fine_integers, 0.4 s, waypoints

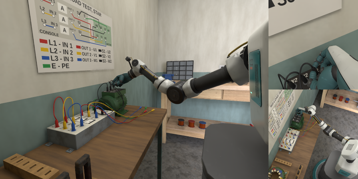R 752 -322 182, 36 70 -62, 89 -47 -1, 0, tips 18 36 105, 19 56 108, 6 45 63, -10 43 56, -22 42 51. Base. Camera 176 367 306, 50 -85 -17, -86 -51 -2
75210,-32241,18183,-21252,-12781,-10197,0,1758,3629,10498,1857,5621,10764,623,4464,6307,-970,4284,5622,-2170,4151,5141,0,0,0

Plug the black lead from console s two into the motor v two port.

75448,-32272,17571,-21477,-12908,-9883,0,1951,4846,9936,2193,4135,9722,623,4473,6310,-981,4308,5613,-2095,4065,5193,0,0,-1
